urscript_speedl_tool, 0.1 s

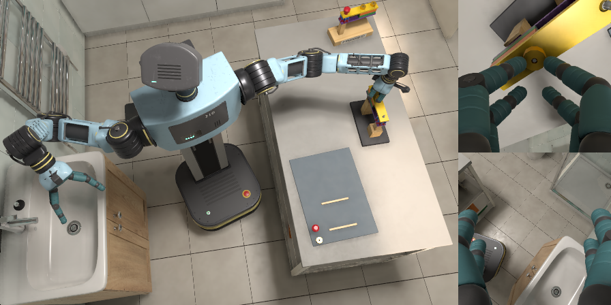R -495 1022 259, 44 73 -52, -69 -10 -72, 112, tips 19 -66 131, 19 66 131, -19 66 131, -19 -66 131. L 492 1402 776, -7 100 4, -50 0 -87, 16, tips 19 17 132, 19 -16 131, -19 -17 131, -19 17 131. Base. Camera 2379, -7 93 36, 100 7 0

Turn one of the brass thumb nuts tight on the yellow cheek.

speedl(in_tool([0.000, 0.000, 0.000, 0.00, 0.00, 0.00]), a=5) # right
rq_move(0) # right
set_thumb([0.000, 0.000, 0.000]) # right
set_index([0.000, 0.000, 0.000]) # right
set_middle([0.000, 0.000, 0.000]) # right
set_ring([0.000, 0.000, 0.000]) # right
speedl(in_tool([0.001, -0.004, 0.001, 0.00, 0.00, 0.08]), a=5) # left
rq_move(230) # left
set_thumb([0.000, 0.000, 0.000]) # left
set_index([0.000, 0.000, 0.000]) # left
set_middle([0.000, 0.000, 0.000]) # left
set_ring([0.000, 0.000, 0.000]) # left
set_base([0.000, 0.000, 0.00])
